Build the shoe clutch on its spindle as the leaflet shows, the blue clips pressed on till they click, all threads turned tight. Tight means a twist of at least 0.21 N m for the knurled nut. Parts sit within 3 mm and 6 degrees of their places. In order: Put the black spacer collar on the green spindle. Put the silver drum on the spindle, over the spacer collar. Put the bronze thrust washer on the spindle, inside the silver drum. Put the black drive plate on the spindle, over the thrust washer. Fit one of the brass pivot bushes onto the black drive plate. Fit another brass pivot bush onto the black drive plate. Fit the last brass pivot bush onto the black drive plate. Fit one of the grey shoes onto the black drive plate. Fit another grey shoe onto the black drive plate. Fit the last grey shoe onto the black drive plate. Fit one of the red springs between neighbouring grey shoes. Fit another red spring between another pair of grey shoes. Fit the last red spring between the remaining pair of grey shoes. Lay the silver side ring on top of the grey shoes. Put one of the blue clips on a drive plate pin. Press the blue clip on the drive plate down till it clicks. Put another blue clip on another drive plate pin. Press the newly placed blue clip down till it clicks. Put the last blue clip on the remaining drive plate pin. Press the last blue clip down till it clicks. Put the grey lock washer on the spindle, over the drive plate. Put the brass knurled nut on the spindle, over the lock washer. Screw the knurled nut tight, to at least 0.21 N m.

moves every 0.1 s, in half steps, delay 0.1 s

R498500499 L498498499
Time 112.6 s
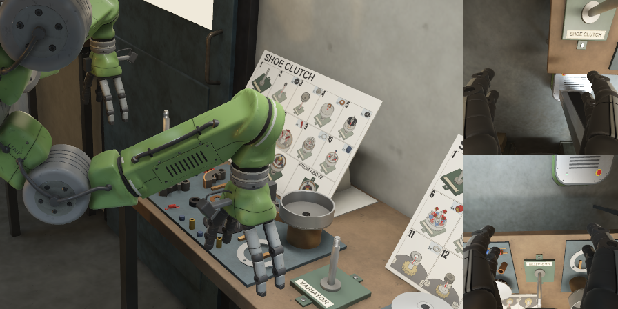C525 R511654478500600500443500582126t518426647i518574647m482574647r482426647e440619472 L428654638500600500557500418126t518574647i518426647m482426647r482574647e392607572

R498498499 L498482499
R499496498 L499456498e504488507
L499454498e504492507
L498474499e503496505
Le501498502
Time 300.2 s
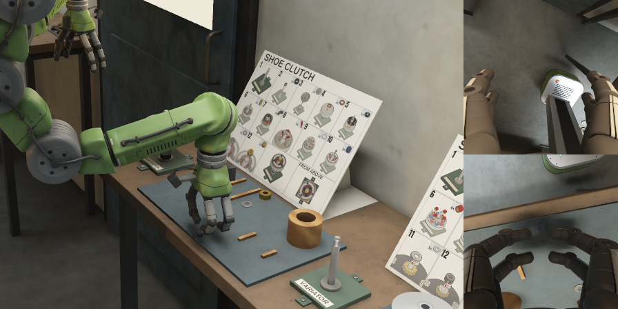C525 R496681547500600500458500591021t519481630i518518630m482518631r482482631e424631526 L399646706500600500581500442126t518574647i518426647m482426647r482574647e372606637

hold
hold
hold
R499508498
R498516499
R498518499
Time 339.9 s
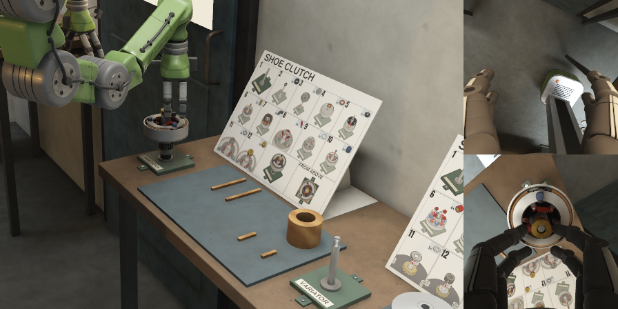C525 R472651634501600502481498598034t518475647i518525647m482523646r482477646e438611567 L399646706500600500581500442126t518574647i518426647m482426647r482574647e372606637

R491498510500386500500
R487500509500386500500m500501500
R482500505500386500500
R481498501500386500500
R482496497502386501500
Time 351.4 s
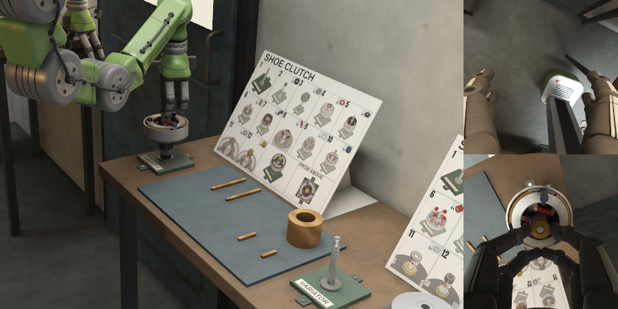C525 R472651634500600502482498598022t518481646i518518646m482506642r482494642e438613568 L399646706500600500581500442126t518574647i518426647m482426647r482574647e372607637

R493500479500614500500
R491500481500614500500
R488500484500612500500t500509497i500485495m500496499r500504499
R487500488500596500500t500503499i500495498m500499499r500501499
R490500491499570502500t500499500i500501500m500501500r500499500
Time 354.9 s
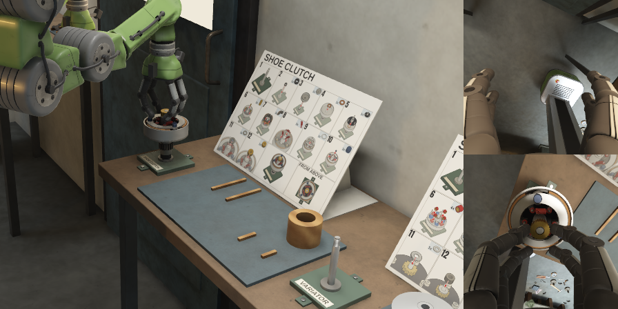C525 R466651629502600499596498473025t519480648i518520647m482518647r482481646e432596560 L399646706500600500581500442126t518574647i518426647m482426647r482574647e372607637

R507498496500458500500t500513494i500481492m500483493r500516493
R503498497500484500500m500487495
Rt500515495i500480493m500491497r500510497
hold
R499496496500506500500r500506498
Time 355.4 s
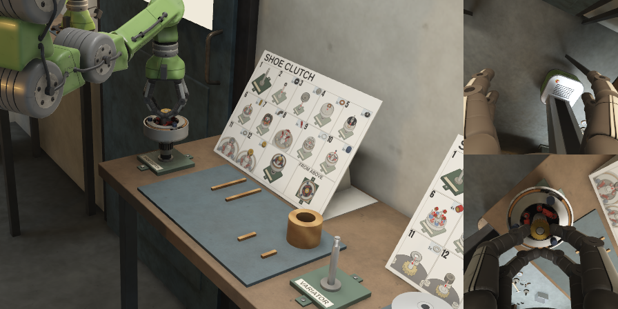C525 R467651629502600499600498500022t519481646i518519646m482505642r482493642e433596560 L399646706500600500581500442126t518574647i518426647m482426647r482574647e372607637

R495498496500528500500
R492498498500556500500
R487498501500584500500
R484498504500604500500
R486498506501614498500
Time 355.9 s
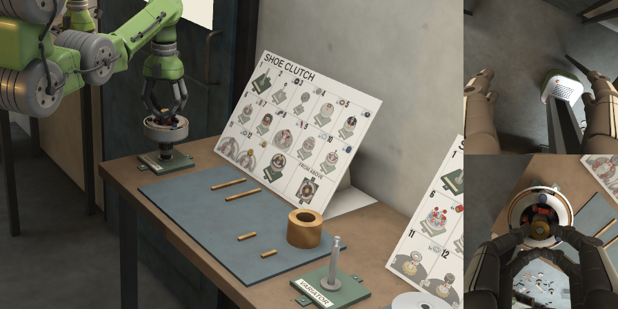C525 R465651629501600498593498464022t519481647i518518646m482506642r482494642e432597560 L399646706500600500581500442126t518574647i518426647m482426647r482574647e372607637

R489498509501616498500
R490498512500616500500
R494498513502614501500
R498498514500614500500
R503498513500616500500
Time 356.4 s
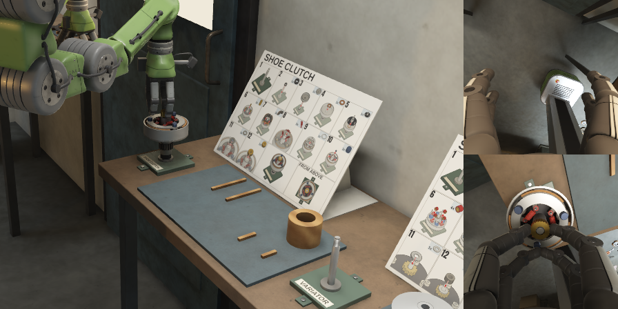C525 R463651633499600498506498400022t519481647i518519646m482506642r482494642e433603565 L399646706500600500581500442126t518574647i518426647m482426647r482574647e372607637

R505498512501616498500
R509498511501614498500
R512498510500614500500
R515498506500616500500
R516498502500616500500
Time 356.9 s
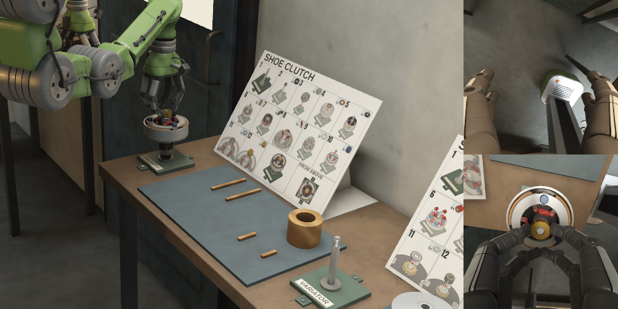C525 R464652637498600499417498444022t519481647i518519646m482506642r482494642e436608569 L399646706500600500581500442126t518574647i518426647m482426647r482574647e372607637

R517498499500614500500
R518498497501614498500
R517498492501614498500
R516498488500616500500
R514498485500616500500
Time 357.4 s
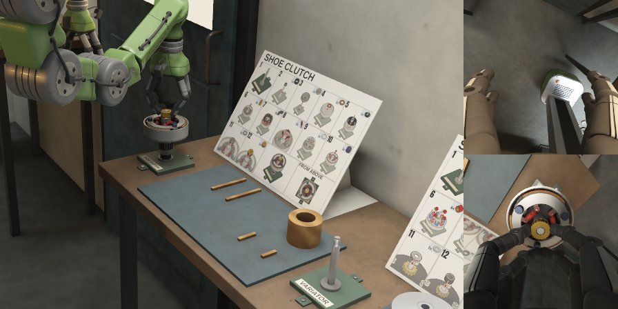C525 R469652637499600502410498544022t519481647i518519647m482506642r482494642e438613569 L399646706500600500581500442126t518574647i518426647m482426647r482574647e372607637

R513498483500614500500e503510497
R510498480500614500500e502502492
R506498479500614500500
R502498478500614500500
R500498479500614500500i500478491r500506497
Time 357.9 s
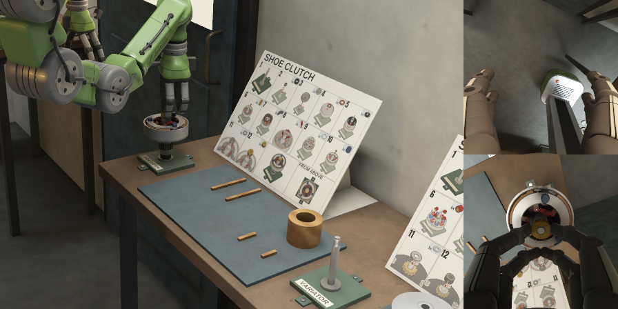C525 R471652634500600502482498598022t519482647i518519647m482506642r482494642e438615568 L399646706500600500581500442126t518574647i518426647m482426647r482574647e372607637

R495498480500616500500
R493498481500614500500
R490498483500612500500t500510496i500484494m500495498r500504498
R489498487500596500500t500504498i500494498m500498499r500502499
R493498490500570500500t500499500i500501500m500501500r500499500
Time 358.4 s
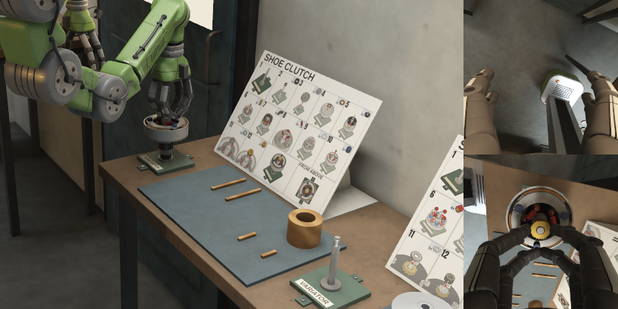C525 R470652630502600501575498566022t519481647i518519647m482506642r482494642e436618565 L399646706500600500581500442126t518574647i518426647m482426647r482574647e372607637

R500498494500514500500i500502500r500499500
R504498499500460500500t500499500i500502500m500502500r500498500
R509500505500418500500t500499500i500503500m500502500r500498500
R510498509500396500500t500496499i500505500m500509501r500492501
R509498513500386500500i500505500m500513503r500488503
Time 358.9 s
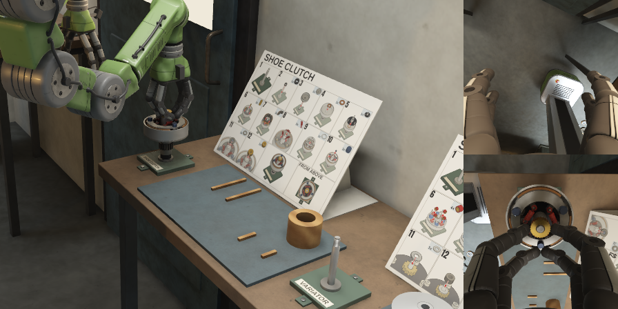C525 R470652629502600501575498566028t519478647i518522647m482508642r482491642e436617565 L399646706500600500581500442126t518574647i518426647m482426647r482574647e372607637

R506498514500386500500i500503500m500513503r500488503
R503498513500386500500i500501500m500509503r500491503
R498498514500386500500i500499500m500505502
R494498513500386500500m500503501r500497501
R492498512500386500500
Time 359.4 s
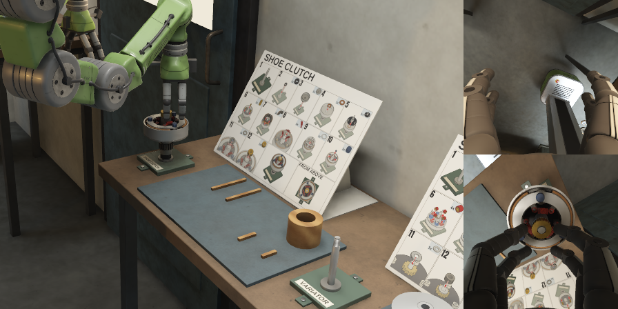C525 R472652634500600501471499596035t519475646i518526647m482523647r482477646e438611568 L399646706500600500581500442126t518574647i518426647m482426647r482574647e372607637

R489498511502386501500
R485498508502384501500m500501500r500499500
R484498506500386500500
R483498501500386500500
R482498499500386500500
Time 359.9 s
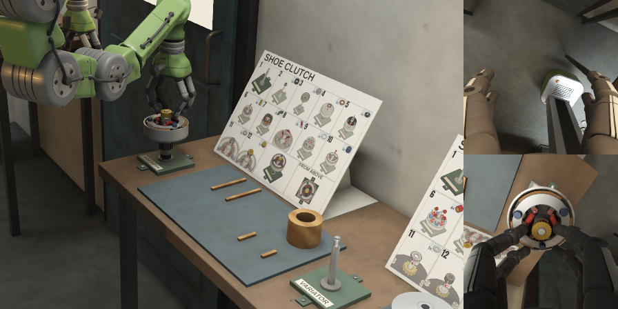C525 R469652637499600501406498533035t519475646i518525647m482525647r482475647e437607569 L399646706500600500581500442126t518574647i518426647m482426647r482574647e372607637

R481500495500384500500
R482500491500386500500
R485498487502386501500
R488498484502386501500
R490498483500386500500
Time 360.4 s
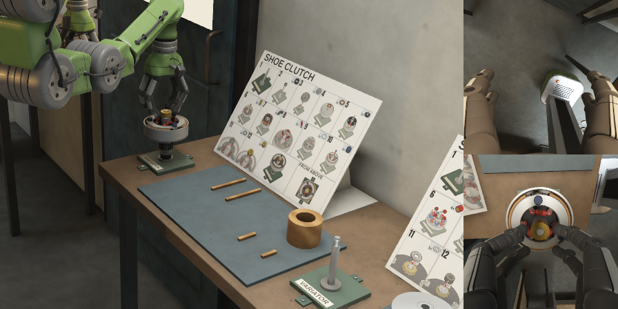C525 R464652636498600499424498435035t519475646i518525647m482525647r482475647e434603567 L399646706500600500581500442126t518574647i518426647m482426647r482574647e372607637

R493498481500386500500
R495498480500384500500
R500500479500386500500
R503500480500386500500
R507498481500384500500
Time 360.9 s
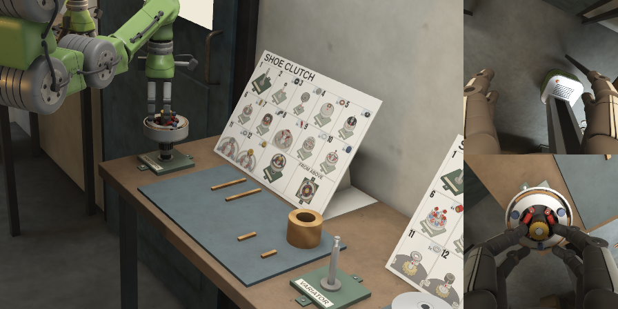C525 R463652632500600498517498402035t519475646i518525647m482525647r482475647e432599563 L399646706500600500581500442126t518574647i518426647m482426647r482574647e372607637

R509498482500384500500t499502500i500497500m500497500r500503500
R513498485500386500500t499508500i500491500m500491500r500508500
R514498487500390500500t500511500i500489500m500489500r500511500e504494495
R513498491500404500500t500501499i500497499m500497499r500503499e505494497 Le501502502
R512500495500424500500t500505497i500493496m500494497r500506497e504498499
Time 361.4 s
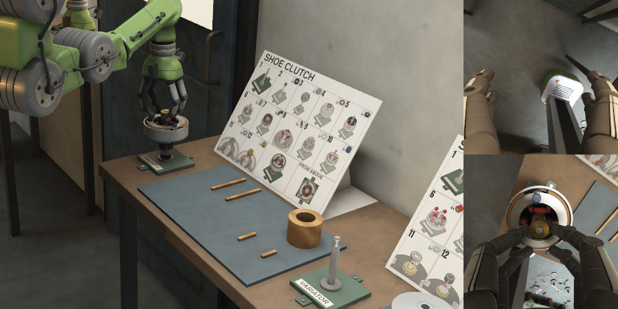C525 R466651629501600499594498465024t518479647i518519647m482518647r482482647e432596560 L399646706500600500581500442126t518574647i518426647m482426647r482574647e372607637

R507500496500456500500t500510495i500485493m500489494r500511494
Rt500512496i500482493m500486494r500514494
Rt500510497i500487496m500494498r500506498
Rt500506499i500493498m500504502r500496502
R499498498500504500500t500508498i500490497m500502501r500498501
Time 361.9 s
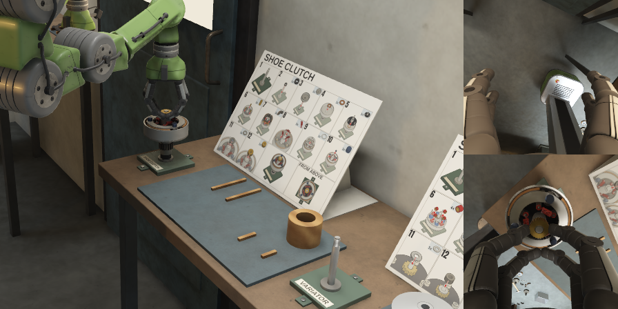C525 R467652628502600499600498500023t519479646i518518646m482507642r482493642e433595559 L399646706500600500581500442126t518574647i518426647m482426647r482574647e372607637

R494498498500526500500t500515495i500480492m500492497r500508497
R492498500500552500500t500521491i500471486m500482491r500518491
R487498501500582500500t500521491
R486498504501602498500t500523490i500469485m500483491r500517491
R485498508501614498500t500525489i500467483m500481489r500519489
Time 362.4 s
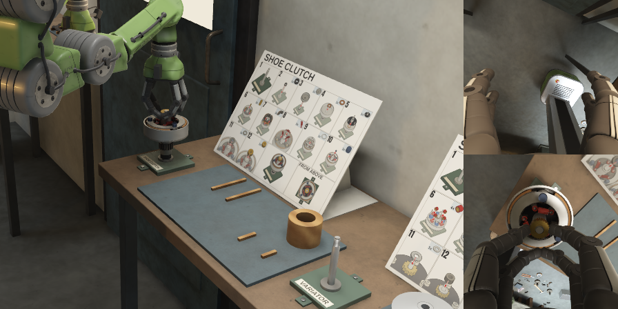C525 R466652629501600498594499465022t518480646i518517646m482505642r482495641e432597560 L399646706500600500581500442126t518574647i518426647m482426647r482574647e372607637

R489498509500616500500t500529486i500462478m500476485r500524485
R492498512500616500500t500533482i500457472m500471480r500529480
R496500513501616498500t500536479i500453467m500467475r500533476
R500498515501616498500t501540475i500449461m500463470r500537470
R503498513500612500500t501542472i500446455m500460465r500540465
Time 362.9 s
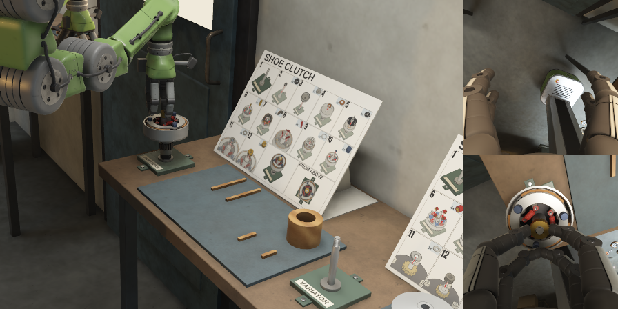C525 R462652632499600498518498402020t518481646i518517646m482505641r482495641e433602564 L399646706500600500581500442126t518574647i518426647m482426647r482574647e372607637

R505498512500600500500
R508498508501586498500
R509498505501578498500
R510496503501578498500
R512496503500578500500
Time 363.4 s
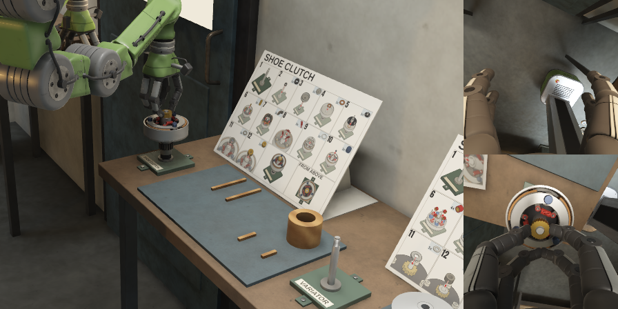C525 R463652636498600499431498427020t518482645i518517646m482505641r482496641e435607568 L399646706500600500581500442126t518574647i518426647m482426647r482574647e372607637

R512498501500578500500
R513496499500576500500
R513496497501576498500
R514496496501576498500
R514496494500578500500
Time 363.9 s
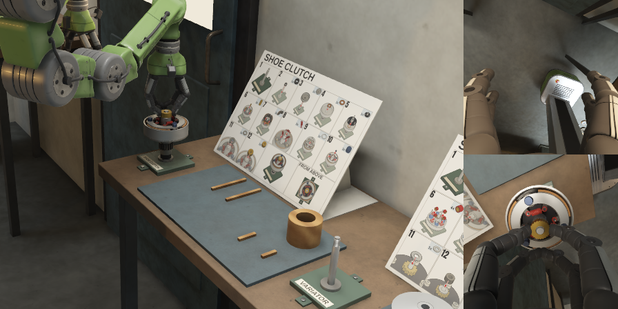C525 R466652638498600501401498489020t518482645i518517646m482505641r482496641e436610569 L399646706500600500581500442126t518574647i518426647m482426647r482574647e372607637

R512496493500578500500
R513496491500576500500
R511496489500576500500
R510496488498576499500
R508496488498576499500
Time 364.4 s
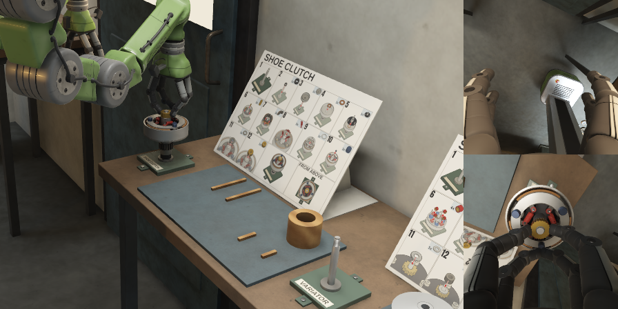C525 R469652637498600502413498549020t518482645i518518646m482505641r482496641e438612569 L399646706500600500581500442126t518574647i518426647m482426647r482574647e372607637

R508496486500576500500
R506496485500578500500
R504496485500578500500
R502496484500576500500
R500496484500576500500
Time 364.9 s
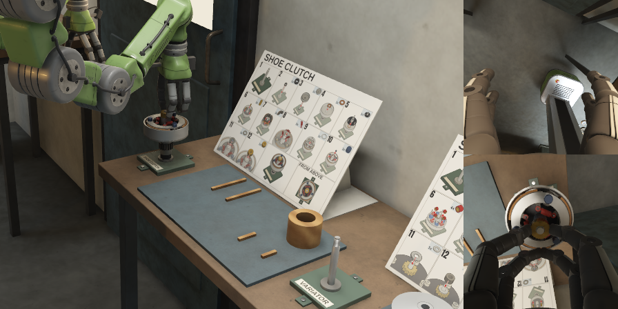C525 R471652635500600502466498594020t518482645i518517646m482505641r482496641e438615568 L399646706500600500581500442126t518574647i518426647m482426647r482574647e372607637

R499496483500576500500
R498496485500576500500
R496496484499578502500
R494496486499576502500
R495496488500558500500
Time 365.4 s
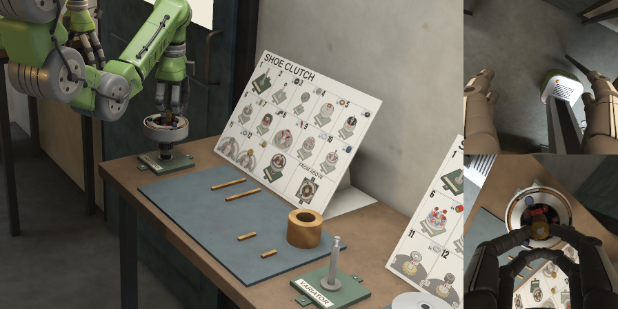C525 R471652632501600502533498594020t517482645i518518646m482505641r482496641e438619567 L399646706500600500581500442126t518574647i518426647m482426647r482574647e372607637

R501498498500488500500
hold
Rt502540474i500446454
hold
hold
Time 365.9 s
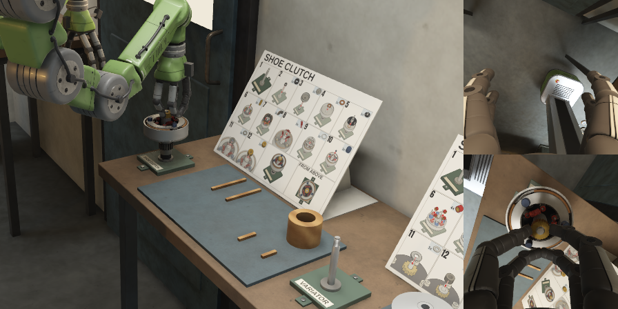C525 R471652632501600501540498592020t518482645i518518646m482505641r482496641e437618567 L399646706500600500581500442126t518574647i518426647m482426647r482574647e372607637

R496498493500522500500
R494498490500540500500
R496498493502532501500
hold
R499498496500506500500
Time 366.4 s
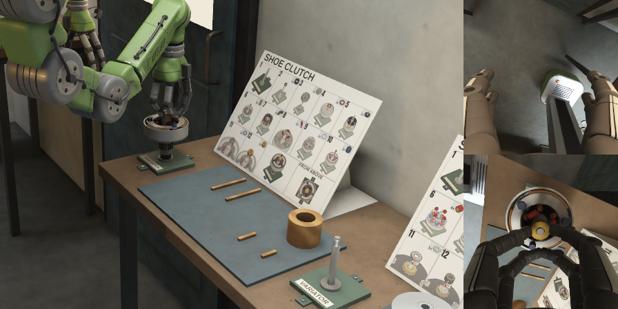C525 R471652631502600502555498583020t516482645i518518646m482505641r482496641e437619566 L399646706500600500581500442126t518574647i518426647m482426647r482574647e372607637

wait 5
R500498494
hold
Ri499445454
Ri499446454
Ri498445454
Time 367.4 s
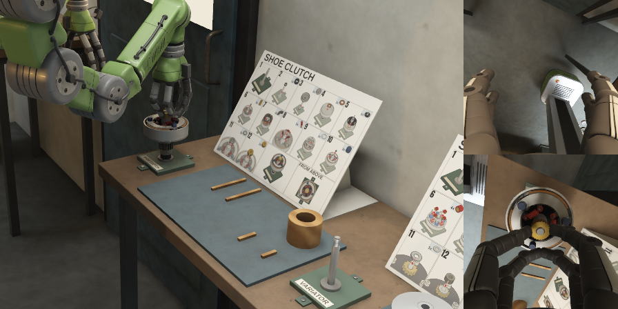C525 R471652631502600501556498583020t516482645i518518646m482505641r482496641e437619566 L399646706500600500581500442126t518574647i518426647m482426647r482574647e372607637

Rt502522489i499466482m500476485r500523485
Rt500499500i500499500m500499500r500501500
Ri500501500m500501500r500499500
Rt500499500
Rt500499500i500500499m500501500r500499500
Rt500497500i500500499m500501500r500499500
Rt501491501i500506500m500514503r500486503
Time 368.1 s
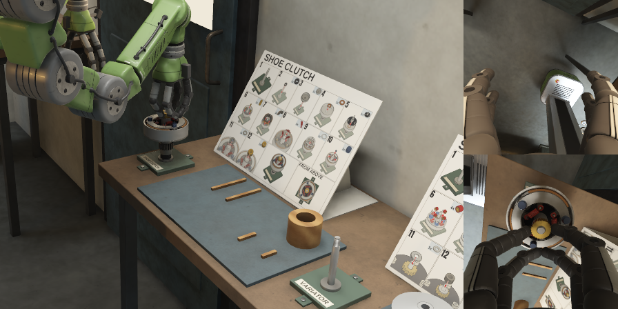C525 R471652630502600501557498582026t516480645i518522647m482507642r482493642e437619566 L399646706500600500581500442126t518574647i518426647m482426647r482574647e372607637

Ri500508500m500517503r500483503
Rt502496501i500506500m500515503r500484503
Ri500502500m500509502r500490502
R499492498m500505501
R499482498m500503501r500497501
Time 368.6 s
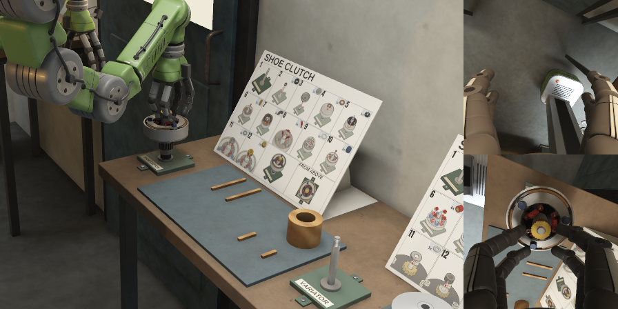C525 R471652630502600501557498582041t518472647i518528646m482525646r482474646e437618566 L399646706500600500581500442126t518574647i518426647m482426647r482574647e372607637

R499478496
R499478496
R499472496t500494500i500505500m500506500r500494500
R499460498t500489500i500511500m500512500r500488500
R485448487t500485500i500516500m500516500r500484500
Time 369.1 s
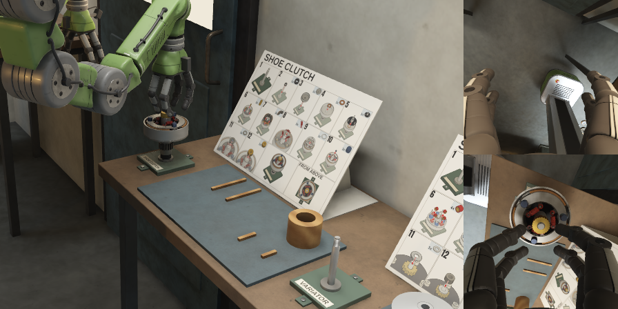C525 R471647630502600501557498582043t518471647i518529646m482528647r482471646e437614566 L399646706500600500581500442126t518574647i518426647m482426647r482574647e372607637

R462440473t500486500i500515500m500516500r500484500
R447444460i500510500
R443454457r500495500
R450466463t500498500
R464478473
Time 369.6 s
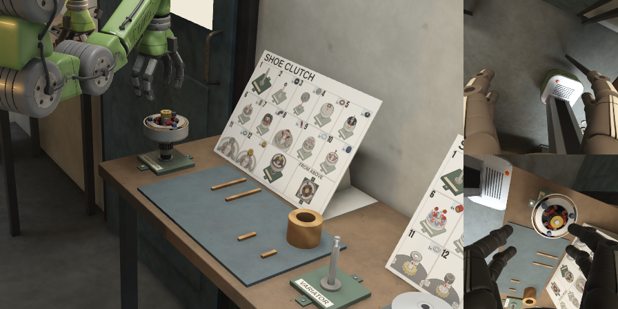C525 R461634624502600502557497582078t518453647i518547646m482547647r482453647e431601558 L399646706500600500581500442126t518574647i518426647m482426647r482574647e372607637

R479488486
R491496493
hold
hold
hold
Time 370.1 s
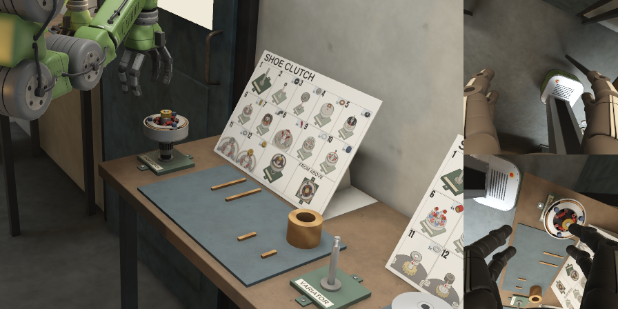C525 R456631621502600501557498582080t518452647i518547646m482548647r482452647e428597554 L399646706500600500581500442126t518574647i518426647m482426647r482574647e372607637

R499498496
hold
hold
hold
hold
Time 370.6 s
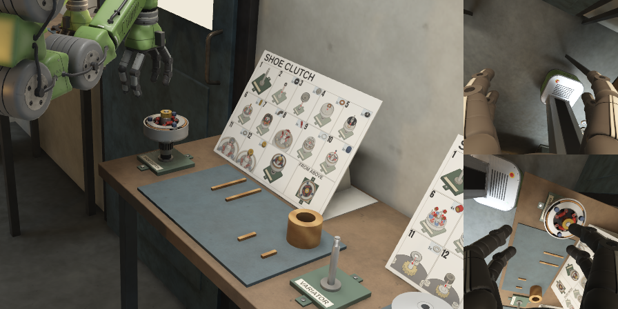C525 R456631620502600501557498582080t518452647i518547646m482548647r482452647e428597554 L399646706500600500581500442126t518574647i518426647m482426647r482574647e372607637

hold
hold
hold
hold
hold
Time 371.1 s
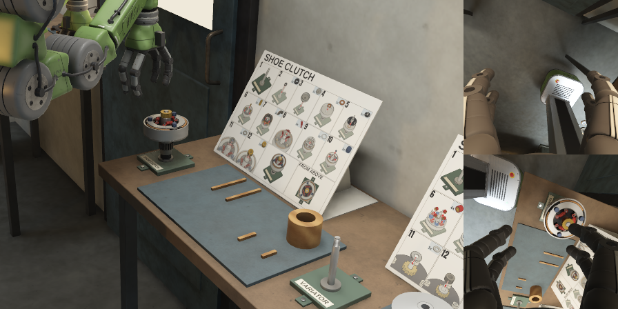C525 R456631620502600501557498582080t518452647i518547646m482548647r482452647e428597554 L399646706500600500581500442126t518574647i518426647m482426647r482574647e372607637

done
